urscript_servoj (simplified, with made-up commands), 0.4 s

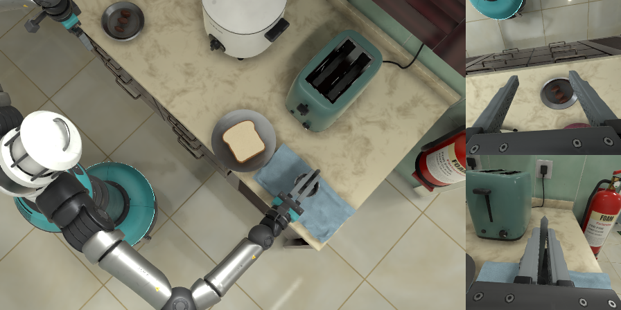R joints 11 85 -21 89 35 5 -130, 542 -472 930, 99 8 -13, 8 -100 0, 10. L joints 123 65 -96 110 -68 108 -133, 334 266 988, 0 0 -100, 0 100 0, 80. Torso joints 101. Camera 239 -454 2188, 14 14 -98, 72 -69 1
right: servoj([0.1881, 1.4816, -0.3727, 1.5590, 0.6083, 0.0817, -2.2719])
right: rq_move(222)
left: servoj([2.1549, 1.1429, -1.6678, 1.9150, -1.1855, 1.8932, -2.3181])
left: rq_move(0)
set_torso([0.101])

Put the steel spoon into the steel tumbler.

right: servoj([0.0517, 1.4626, -0.2428, 1.5561, 0.6679, 0.0881, -2.3547])
right: rq_move(253)
left: servoj([2.1562, 1.1431, -1.6677, 1.9149, -1.1845, 1.8940, -2.3180])
